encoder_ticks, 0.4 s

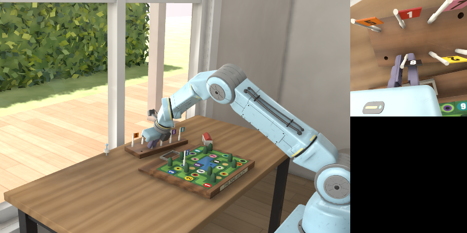R joints -10 54 -27 77 34 34 144, 766 -60 819, 46 -5 -89, -12 -99 0, 12. Torso joints 424. Base. Camera -131 1047 1407, 56 -77 -31, -80 -60 5
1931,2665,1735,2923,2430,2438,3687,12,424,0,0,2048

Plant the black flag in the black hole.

1927,2657,1728,2921,2422,2450,3689,5,424,0,0,2048
